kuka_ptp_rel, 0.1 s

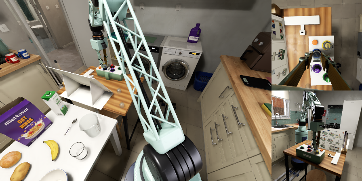R joints 17 46 74 0 59 -32, 916 -277 132, 0 0 -100, 26 -97 0, 38. Torso joints 85. Base. Camera 39 152 659, 52 -51 -69, -70 -71 0

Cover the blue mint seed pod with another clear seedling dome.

PTP_REL {A1 0.01, A2 0.11, A3 0.08, A4 0.01, A5 -0.18, A6 -0.01}
GRIP(34.7)
